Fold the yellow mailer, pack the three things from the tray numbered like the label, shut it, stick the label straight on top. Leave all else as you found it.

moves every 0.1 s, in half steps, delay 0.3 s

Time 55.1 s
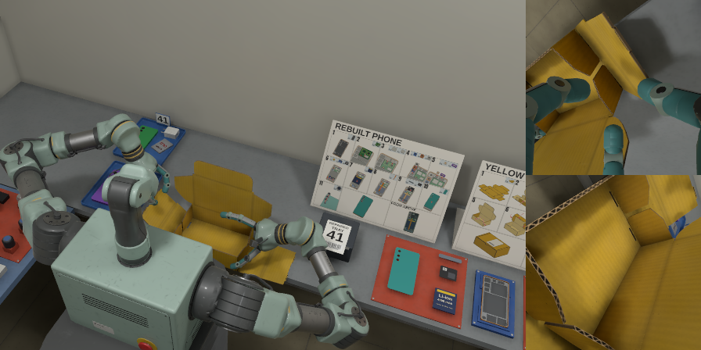C544 R500818506417547530508456589142t500409641i577544642m422546641e569797421 L435799530533594487415535539045t500531647i526485647m474485647e350756514

L524580491481498444500t500502500
L543568482483498451500
L540544483489498466500
hold
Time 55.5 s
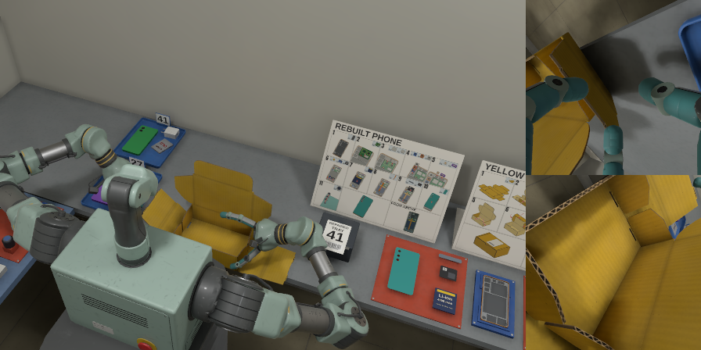C544 R500818506417548530508456590142t500409641i577544642m422546641e569797421 L424811534558578477427562527049t500533647i528484647m472484647e337763501

L509502495
L502498496
hold
hold
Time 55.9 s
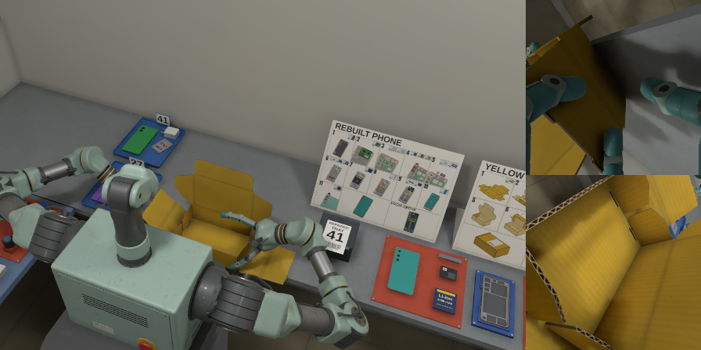C544 R500818507417547530508456590142t500409641i577544642m422546641e569797422 L431820532574561472443579521052t500534647i529483647m470483647e338773498

hold
hold
R502496496
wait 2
L513490495499502497500t500503500i502499500m498499500
L525482494499502493500t500504500i503498500m497498500e512502512
L535476491496502489500t500505500i504498500m496498500
L535474491496502489500t500503500
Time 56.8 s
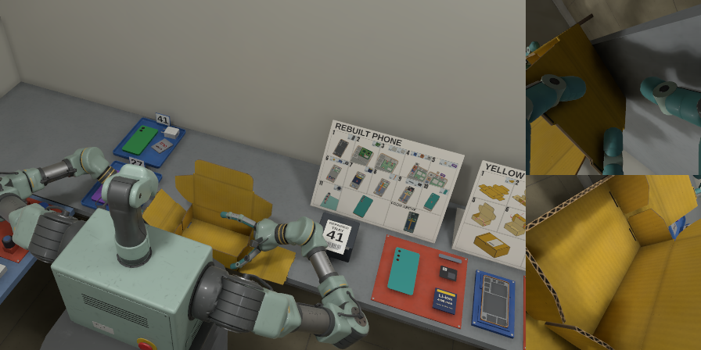C544 R500818506417547530508456590142t500409641i577544642m422546641e569797421 L431820531575561472443579521052t500534647i529483647m470483647e338773498

L536478488496500489500t500504500i504498500m496498500
L539482487497500488500i503498500
L541488481495500487500t500504500i504497500m496497500
L546490481494500484500i503498500
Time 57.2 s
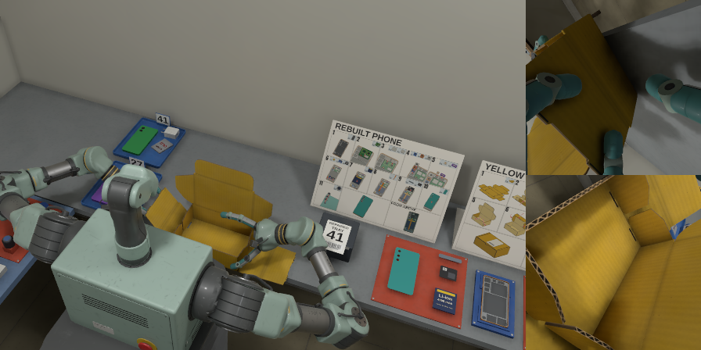C544 R500818506417547530508456590142t500409641i577544642m421546641e569797421 L435818531577557471446582520060t500538647i533481647m467481647e340773499

L554492476493500482500
L565494472492500479500
L573492469493500477500
L575488470493500482500
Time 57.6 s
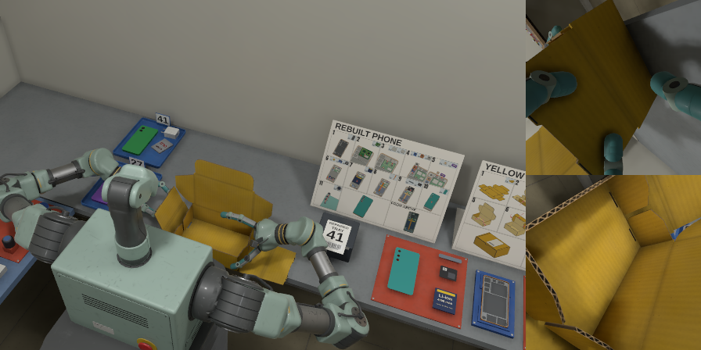C544 R500818506417547530508456589142t500409641i577544642m421546641e569797421 L442815528581550469453587518069t500543647i537479647m463479647e342776500

L559488476500500500500
L540490483508500521500
L526496485516500538500m499499500
L521500487517500545500t500501500i501499500
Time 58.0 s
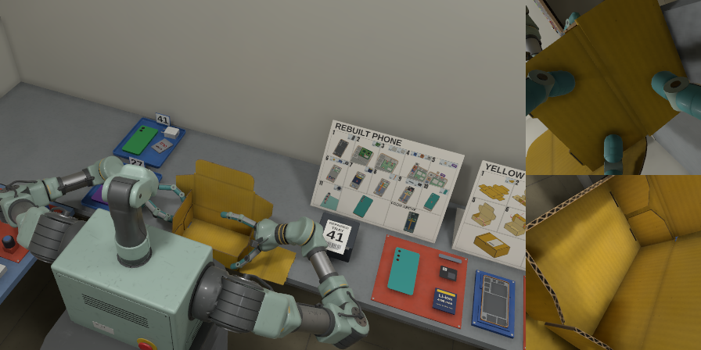C544 R500818506417547530508456589142t500409641i577544642m421546641e569797421 L454813524586539467464592514071t500543647i538478647m462479647e347783500

R496498498 L520500489517500545500m498498500
L519502491516500547500
L517504490518500548500i501499500
L517508492518500548500
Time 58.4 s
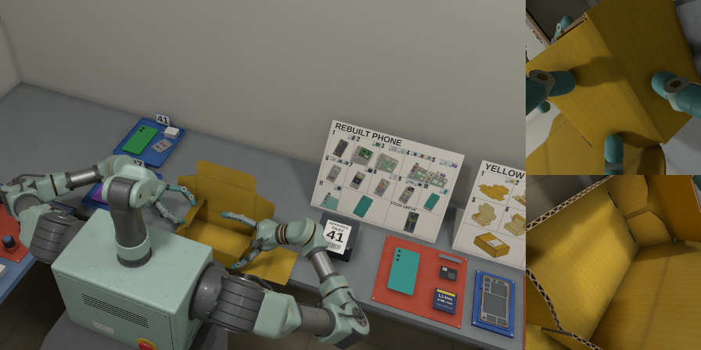C544 R500818506418548531508456589142t500408641i577544642m420546640e569797421 L459813522579553470451585519071t500544647i537478647m462479646e351779505

L517510492518500548500i501499500
L514512493518500548500t500499500i500499500
L511514494518500548500t500496499i495503499m505503499
L509516495518500548500t500491498i489507498m510506498
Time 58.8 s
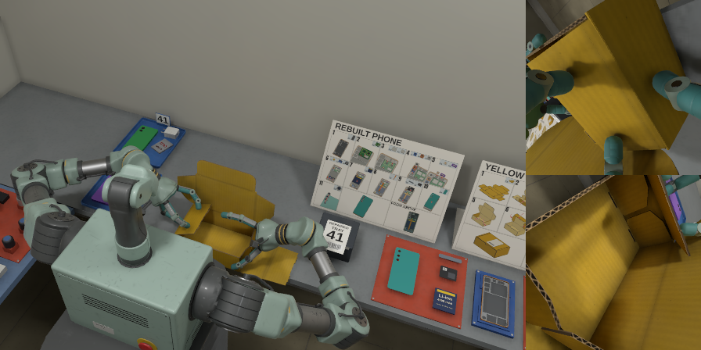C544 R500818506418548531508456589142t500408641i577544642m420546640e569797421 L462814521563574476431567526073t500544647i538478646m461478646e358772513

L506518496518500548500t500486497i482511496m518511496
L506520496518500548500t500486497i482511495m518511496
L505524498519500546500t500494499i493505499m507504499
L505528498517500545500t500499501i503499502m497499502
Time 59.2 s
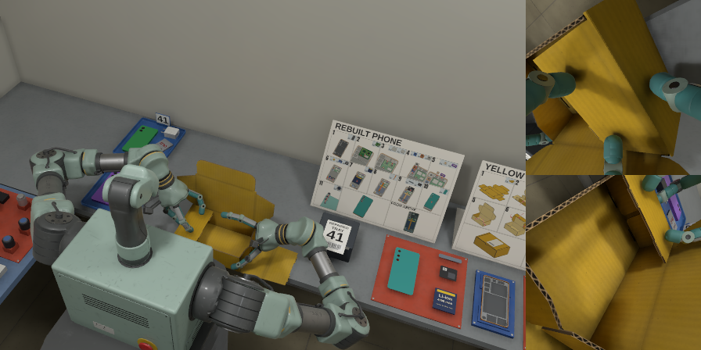C544 R500818506418548531508456589142t500408641i577544642m420546640e569797421 L464817520541590484416544532065t500540646i535479646m465479645e370766521

L501534498517500540500t500501501i507497503m494497503
L498538499515500535500t500500501i505498502m496498502
L492536499512500527500t500497500i500501500m501501500
L489532500508500521500t500491498i493506498m508505497
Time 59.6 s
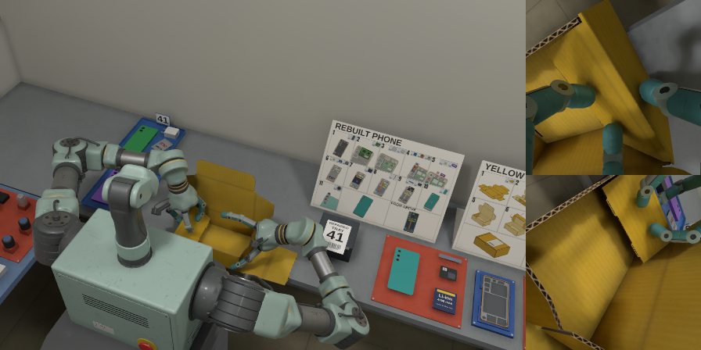C544 R500818506417548531508456589142t500408641i577544642m420547640e569797421 L464821520515599494408516535040t500532645i522486643m477486643e385760527

L488524501t500486496i484510494m516510494
L488514501501500507500t500487496i484510494m515510494
L490508502t500487496i486509494m513509495
L488508503t500486496i489510495m511510495
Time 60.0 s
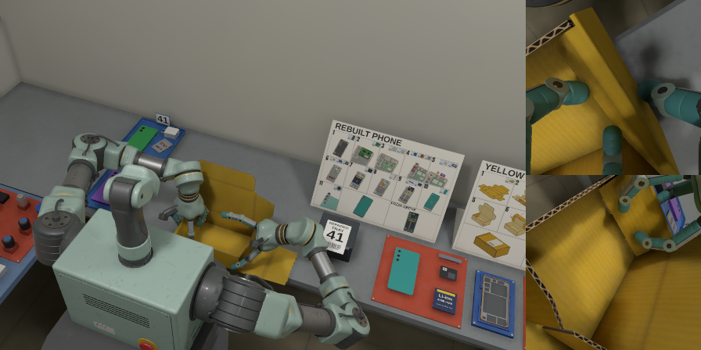C544 R500818506417547531508456589142t500409641i577544642m421547640e569797421 L463827520497600501407497536041t500530645i524485644m476485645e396758528

L488510503t500485495i490511494m511511494
L486512502t500484494i490512494m511512493
L486512502500500496500t500484494i489514493m512513493
L486510502497500492500t500483493i489514492m512514492
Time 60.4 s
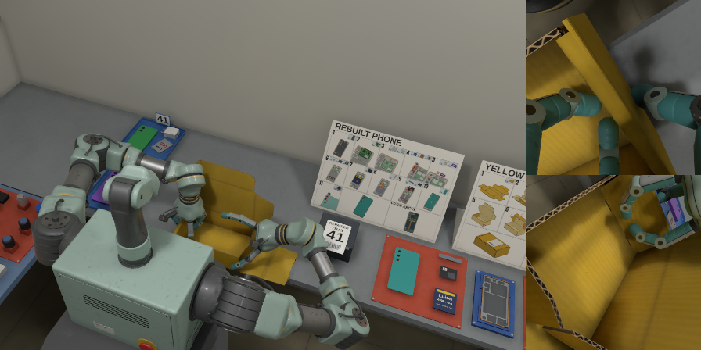C544 R500818506417547531508456589142t500409641i577544642m421547640e569797421 L462829521494600502407494536024t500524644i512487641m487487642e397758528

L488508503493500486500t500483493i488515492m512514492
L490506502492500483500t500483493i489514492m511514492
L494504499493500482500t500484493i488513491m512513491
L496502498493500482500t500485493i487511491m513510491
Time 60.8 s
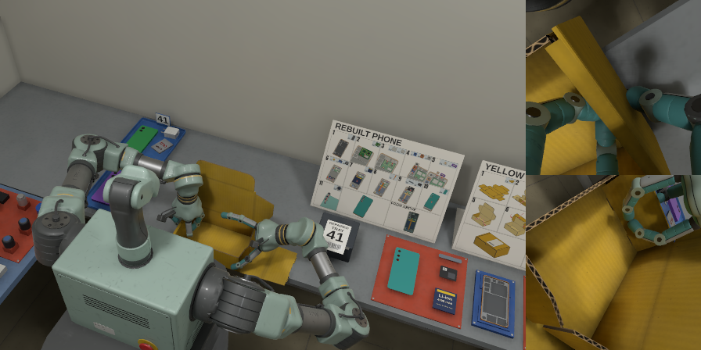C544 R500818506417547530508456589142t500409641i577544642m421547640e569798421 L461829521496600502407496536014t500519643i507489640m493489640e394759528

L496500498493500482500m513510491
L496500498493500482500i487511490
L496500498493500482500m513511490
L496500498493500482500
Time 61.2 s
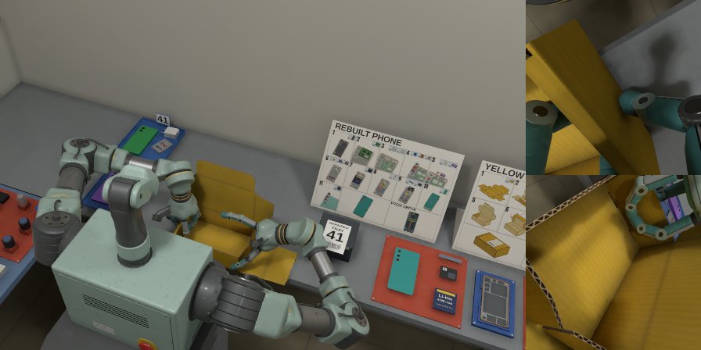C544 R500818506417547530508456590142t500409641i577544642m421546640e569797421 L460830522505600498407506536004t500514642i506494640m494494640e387762527

L496500498493500482500
L496500500493500482500
L496500498
hold
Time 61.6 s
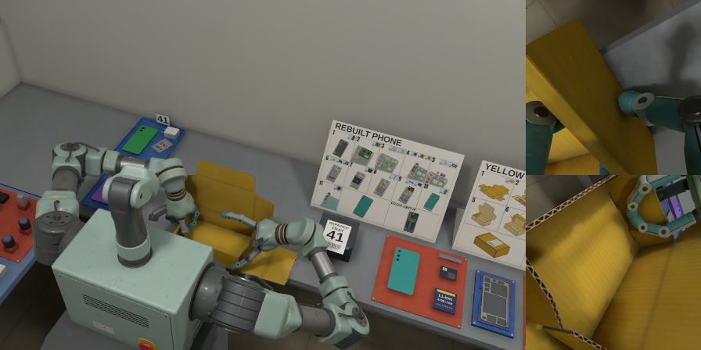C544 R500818506417547530508456589142t500409641i577544642m421546640e569797421 L460829522514599495408515535005t500513642i505493640m494493641e381764525

L499500497504500506500
L502502496507500518500
L503502497510500526500
L503502497509500528500
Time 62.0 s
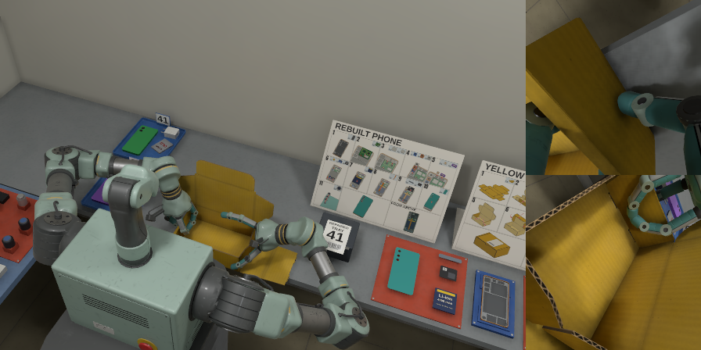C544 R500818506417547531508456589142t500409641i577544642m421547640e569797421 L459829522522597492409523534005t500512642i505492641m494492641e377766523

L502502496508500521500
hold
L499502497502500505500
hold
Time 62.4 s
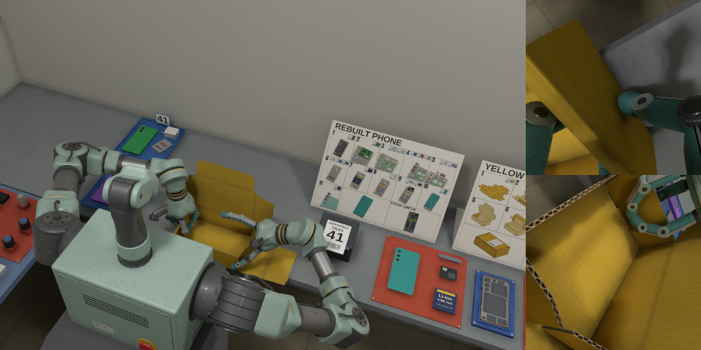C544 R500818506417547530508456589142t500409641i577544642m421546640e569797421 L460829522510599496407510535005t500513642i506493641m494493641e384763526

hold
hold
hold
L499500497500500500500
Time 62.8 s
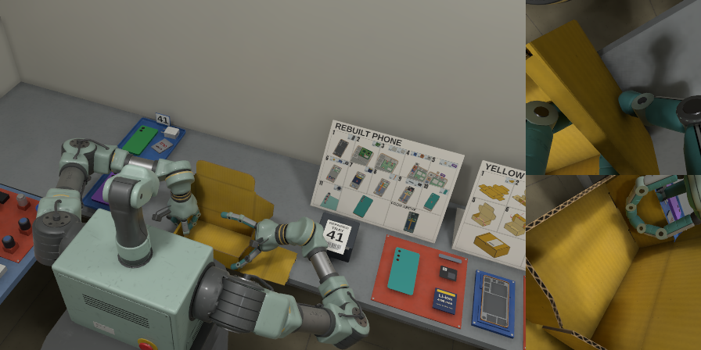C544 R500818506417547531508456589142t500409641i577544642m421546640e569797421 L460829522504600499407504535004t500513642i505493640m494493641e388762527

L499500497501500503500t500487493i488511490m512510490
Lt500489495i490510493m510509493
L499500497501500503500t500491496i493508495m507507495
L499500497501500503500t500494498i496505497m504505497
Lt500498499i498502499m502502499
L499496497501500503500t500500499i500500499m500500499
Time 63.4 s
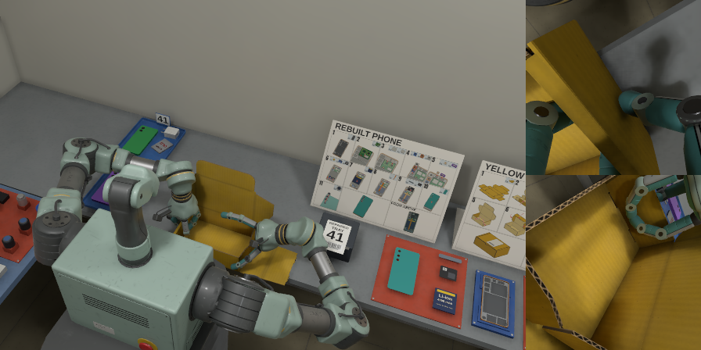C544 R500818506417547530508456589142t500409641i577544642m421546640e569797421 L460829522503600499406503535004t500513642i505493640m494493641e389761527

L499482497t500501499i501499500m499499500
L499464497t500499499i500500499m501500499
L499448497t500500499i501500500m499500500
L499442497t500503500i503499500m497499500
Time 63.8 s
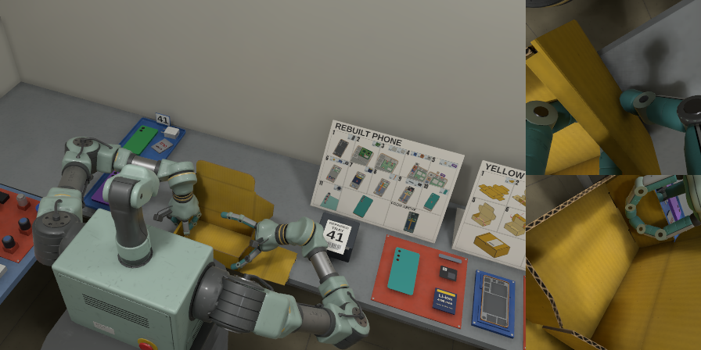C544 R500818506417547530508456589142t500409641i577544642m421546640e569797421 L460829522501600500406501535007t500515643i506493641m493493641e390761527

L498442499t500511502i512495503m488495503
L497446501t500511503i512496504m488496504
L492450503t500511503i515494504m485494504
L485454504t500505502i510496503
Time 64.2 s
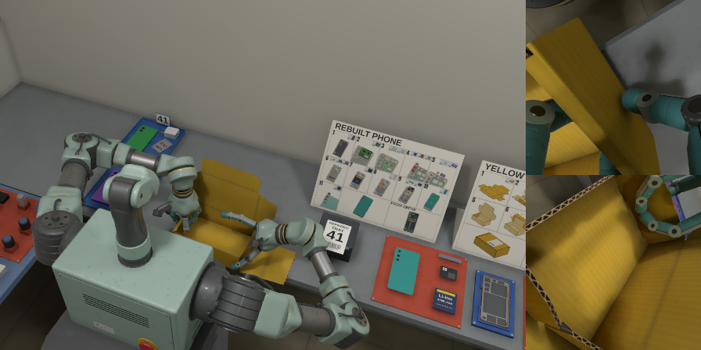C544 R500818506417547530508456589142t500409641i577544642m421547640e569797421 L460823521500600500406500535011t500517643i508492641m492492641e390757528

L475466506t500507501i510495502m490495502
L467480509
L472500509
L482514505
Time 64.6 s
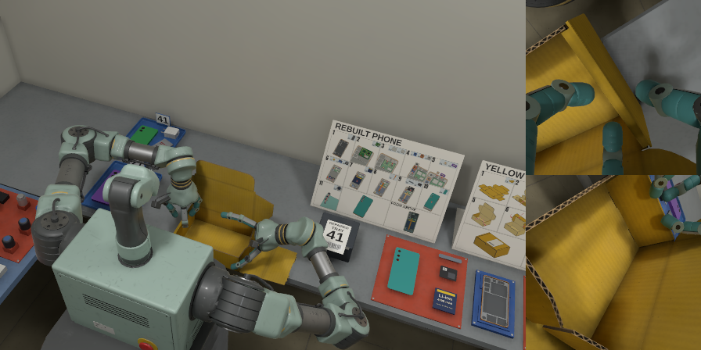C544 R500818506417547530508456589142t500409641i577544642m421547640e569797421 L459815522500600500406500535038t500529646i522486645m478486645e389751529

L491522500
L496522498i501500500
L496522498m499500500
L496526498
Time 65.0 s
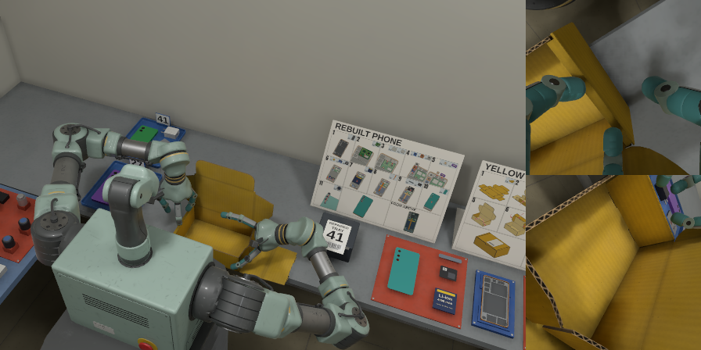C544 R500818506417547530508456589142t500409641i577544642m421546640e569797421 L455813524500600500407500535053t500535647i529483647m471483647e384750528

L494526499i501500501
Lm499499501
Li501499502
Lm498499502
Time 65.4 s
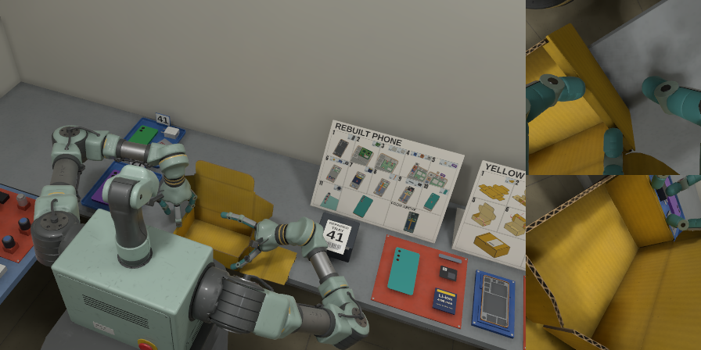C544 R500818506417547531508456589142t500409641i577544642m421547640e569797421 L455815524501600500407501536053t500535647i530483645m470483646e384752528

L494524499500500504500i501499503
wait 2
R497496501m501498501 Li501499503m497499503
R496496500500502500500t500501500m500499500
R493496501t500499499i501500499m499500499 Li501499504m496499503
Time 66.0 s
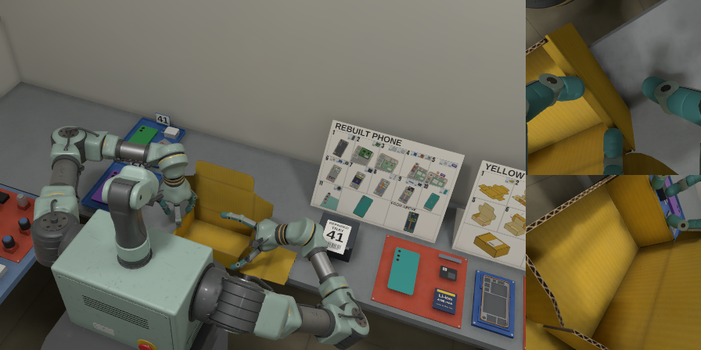C544 R500818506417547530508456589142t500409641i577544642m421547640e569797421 L455815524502600500407502536053t500535647i530483645m471483645e383752528

R496496498
R525496489t500498499i502501499m499501499
R554496478i502501499 L496522498t500499500i499500501m499500501
R572500462506500496500t500496497i504502497m497502497 L505498494i500499501m498499501e520488505
R570504452513496495500t500498499i501501499m500499501 L516472489503504503500i499500501m500500501
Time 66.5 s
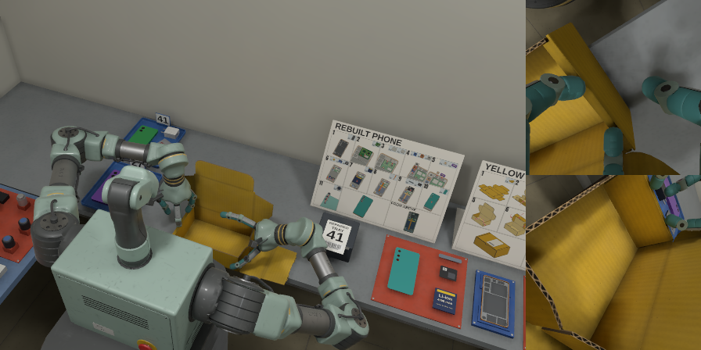C544 R499818506417547531509456589142t500408641i577544642m419547639e569798421 L455815524502600499407502536052t500535647i530483646m471483646e383752528

R557510442522492490500i501501499 L525462487502516501500m499499501
R547514433528490486500t500504502i499500501 L528462486502532495500t500499500i498501500m502501500
R541516428533490484500t500504502i498499501m502499501 L529476484501542492500i500501499m501501499
R537518427533490484500t500507504i493496504m507496504 L529484484500546489500i500501499
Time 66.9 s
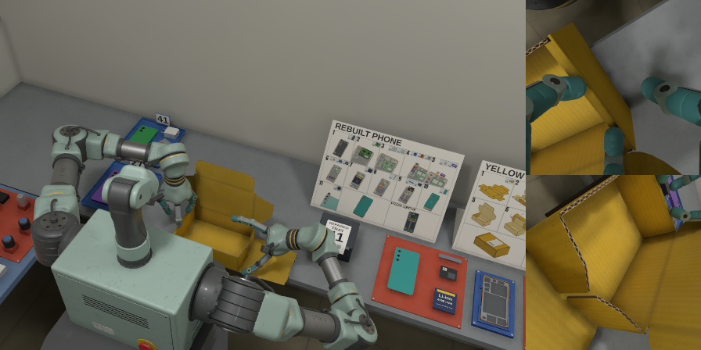C544 R509818501418547532508453588142t500405638i580546640m418548638e573794414 L455814523501600499407501536052t500534647i529483647m470483647e385750528

R538518429533490484500t500503502i497498502m504498503 L530488487500548489500
R538520429533490484500t500502502 L530492487499548488500t500499500m501500500
R540520430533488484500t500502501i500500501m502499502 L530492487499548488500
R538520429533488484500t500503502m504498503 L530492487499546488500i499500500
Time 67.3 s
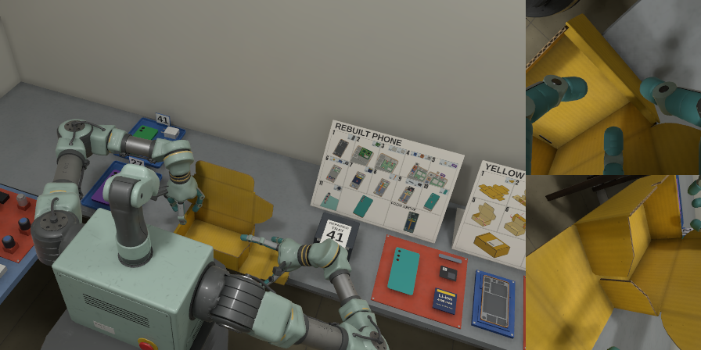C544 R517821490420548536498438579142t500410641i578545641m421546641e577791400 L461809521504600500416504554050t500533647i528484647m471484647e388747529

R538518429533488484500t500503502i498499502m504497503 L530492487501546487500
R538518429533490484500t500503502i497498502m505497503 L530492487501546487500
R538518429531490485500t500503502i496498503 L529496489503546488500
R538520429531490485500t500503502i496498503m505497501 L525500487502544490500m501501500
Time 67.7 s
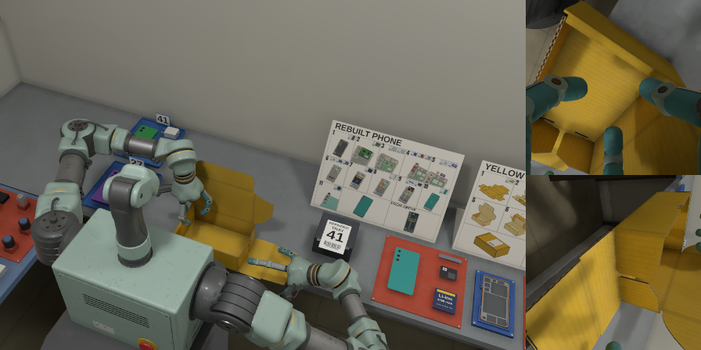C544 R524824479422548540488425565142t500413643i576544643m424544644e579786386 L466808519510599497435509575049t500532647i529484647m472484647e390747530

R535526437531490485500t500503501i496498502 L523506488505542489500t500496499i495503499m505503499
R531536446528490486500t500504501i495497501m504497500e485500456 L520510489503540488500t500499500i499500500m500501500
R522550466t500504500i495497500 L519514491505538489500m499500500
R514564484t500503500i496498500m504498500 L518524493504534491500
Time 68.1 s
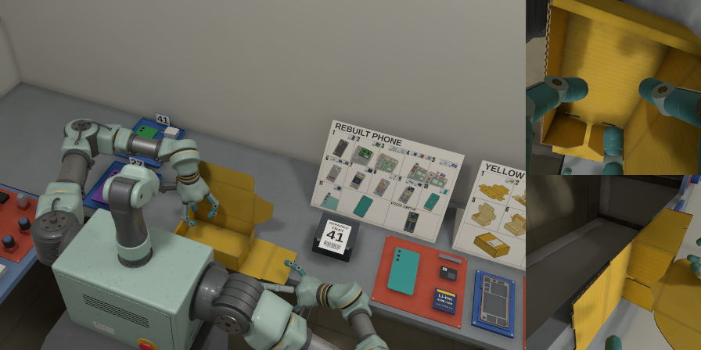C544 R531828467424547545477416549142t500417646i573542646m430541647e580779373 L472807517516599494458512590048t500532647i528484646m472484647e393747530

R503568499t500504500i496498500 L517550492502524495500
R491564505t500504500i496498500m504498500 L513578495
R475544513t500504500i496498500 L507594494
R460522515t500503500i497498500 L502592496
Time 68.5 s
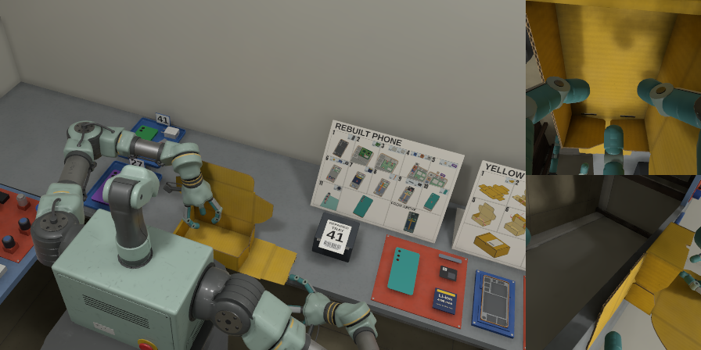C544 R536835460424545547470412537138t500422647i567538647m435537647e577781368 L476810516520598493480511597045t500531646i526484646m473485646e394749530

R464506512501500498500t500503500 L497574497
R477494507t500500501i498499500m502499500 L497554497
R491474505501498498500t500504501i492495501m508495501 L499536497
R499452508500496500500t500504500i496498500m504498500 L501526498
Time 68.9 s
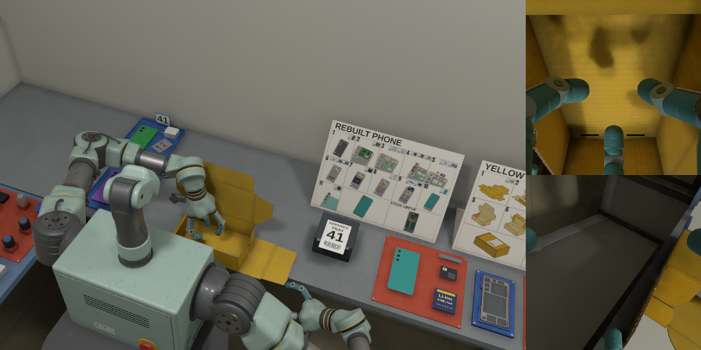C544 R533845462424545547471412537127t500427647i562536647m439535647e573788370 L478824515521597491486512598046t500531646i527484646m473485646e396758529

R499438513501492498500t500504499 L501518498
R495436515503490497500t500503499i498499499m502499499
R490442522507486494500t500503499 Lt500502501i501501501
R487448525510484491500t500504500i497498500m503499500 Lm501500500
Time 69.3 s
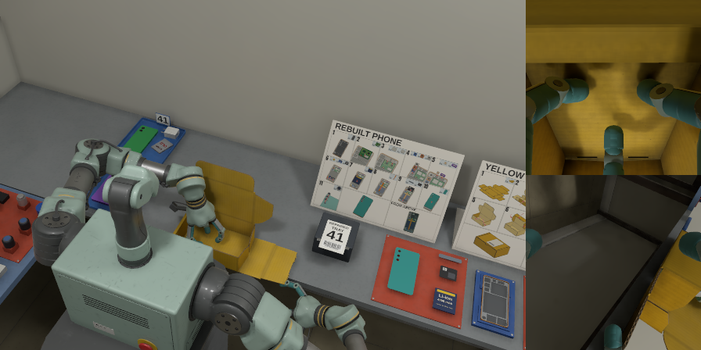C544 R531842463424546546469412537116t500431648i556532647m444532647e574787371 L478831515521597492485511598045t500530646i527484646m473485646e397762528

R482452529515480491500t500504500i497498500m503500500 Lt500498500i496503500m505503499
R482458531516480489500t500504500i496497500m504499500 Lt500496500i494505499m508504498
R478462534517478490500t500504500
R477468536520478489500t500504500i496497500m504498500 Lt500498500m502501499
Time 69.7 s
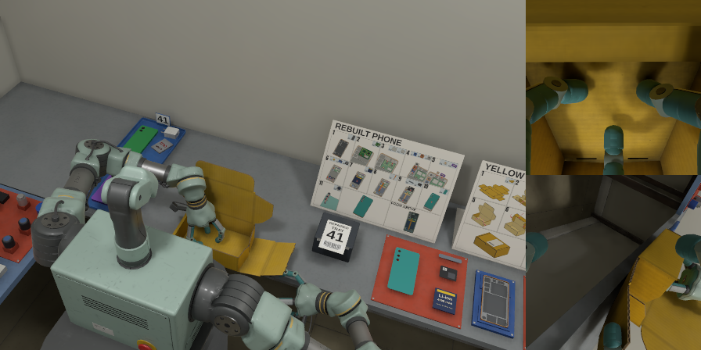C544 R529832466422546543465412532110t500435647i554531647m446530647e578783374 L478831515520598493485511598045t500530645i527483646m473485646e397762528

R476472540522476490500t500503500i496498500m503499500 Lt500501501i501501500m498499500
R477474542522478490500t500503500i495498500m504499500 Lt500503501i503499501m497498501
R477474551518480493500t500504500i496498500 Lt500503502m497498501
R479474561516484494500t500508500i496497500m504499500 L497512492t500504502i504498502m497498501
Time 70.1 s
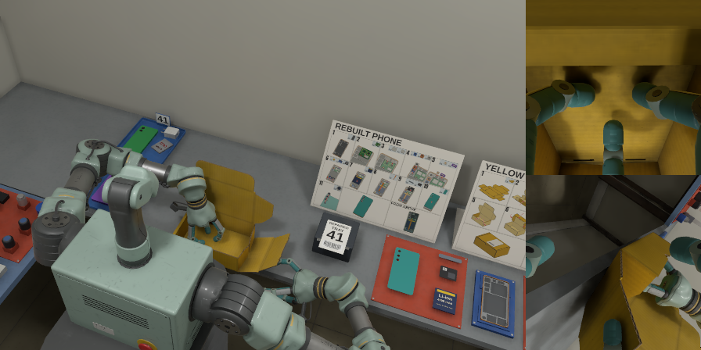C544 R527826471420547538458412520101t500440647i550529647m450528647e579784381 L478832516520598493485510598034t500526644i521487645m480488645e397763528

R479474567512488499500t500504500i497498500
R479474572506492501500t500506500i496498500m503499500 Li505498502m498499501
R476472573498498505500i496498500
R474472574490504509500t500505500i496498500m503499500 Li505497502
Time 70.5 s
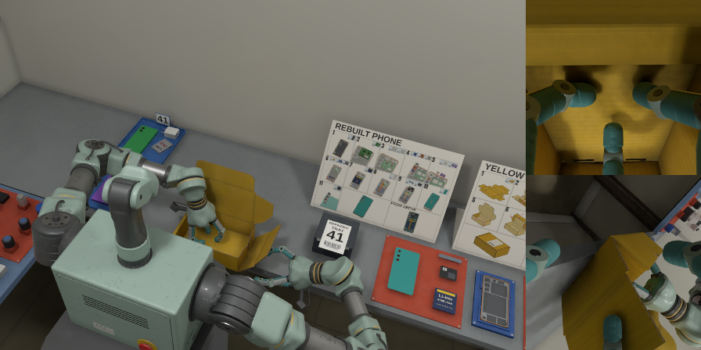C544 R523822478418547534452412504090t500444647i545526647m456524647e578788390 L478832516521598494485510598036t500526644i521488644m477487645e397763528

R470470568481512513500t500505500i496498500
R469472559475516517500t500502500m503499500 Lt500504502m499500500
R477478538480512515500t500506499i492495499m507497499
Rt500502500i499500500m499502501
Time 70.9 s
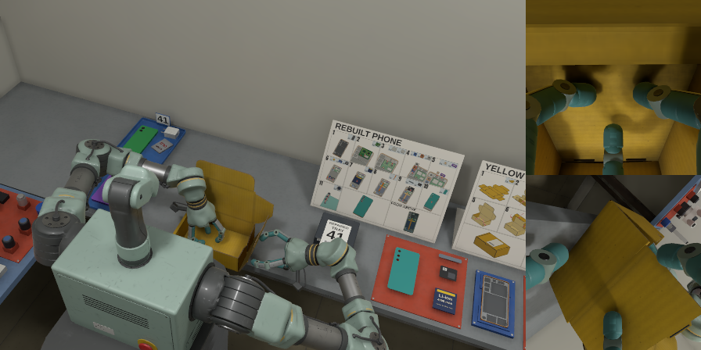C544 R520818492416544531453411501077t500452647i541523647m461522646e577792403 L478832515521598494485510598037t500527644i521488644m475485646e397763528

R494494504497502503500m497502501
R498498499i503502501
Ri502501500m496502500
hold
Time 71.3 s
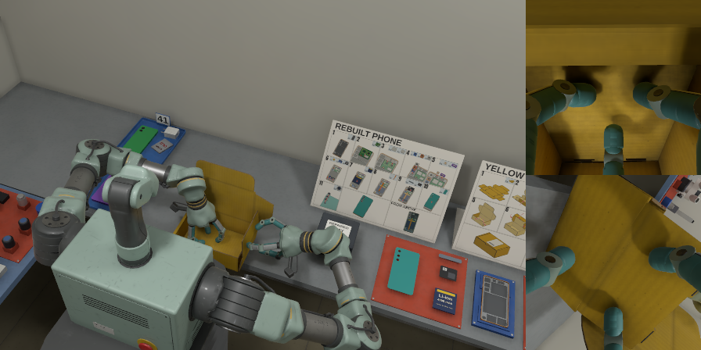C544 R516814500415541532461409513066t500457646i536520646m466520646e574794411 L478832515521598493485510598038t500527644i521488644m474485646e397763528

R495498502 Li505497502
R474492510502500505500i500499500m499501500
R452488520502500510500i499500500
R447488520499500497500i499500500e479516532
R460494517492500479500i500501500
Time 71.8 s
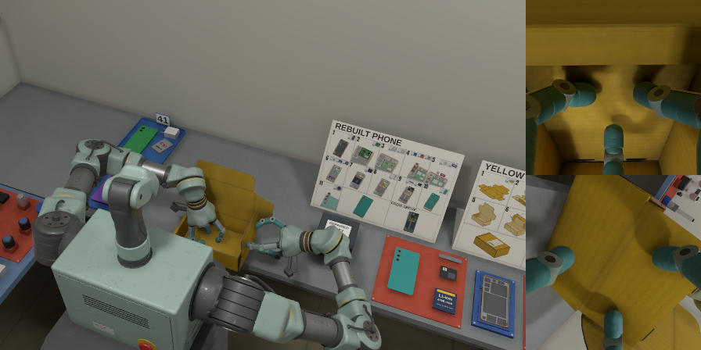C544 R516814500415541532462409514072t500456647i538522646m462522646e574794411 L478832515521598493485510598038t500527644i521488644m474485646e397763528

R472496509487500461500
R477500507483500455500
R477500507484500453500i501501501
R479502508484500453500m500501501
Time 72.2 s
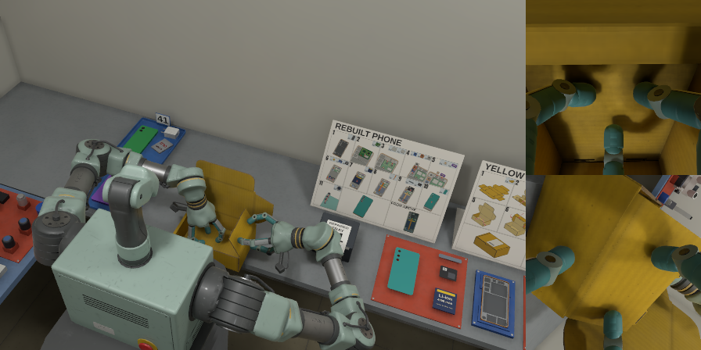C544 R509813503414539533463408514071t500456647i537521646m462522646e572796415 L478832515521598493485510598038t500527644i521488644m474485646e397763527

R480504506484500453500
R482508505482502452500i501501500m501500500
R482510505482502452500
R482510505482500452500i500499500
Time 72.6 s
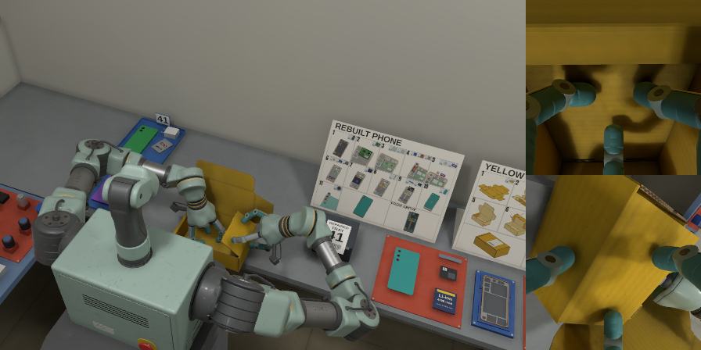C544 R506814504428564527440423523072t500456647i538522647m461523647e574789424 L478832515521598493485510598038t500527644i521488644m474485646e397762527

R484512506484500453500t500504499i495497499m505497499
R488516503484500453500t500508498i490494498m509494498
R492518503484500453500t500514497i483490496m516490496
R492520503484500453500t500516496i480488494m519489494
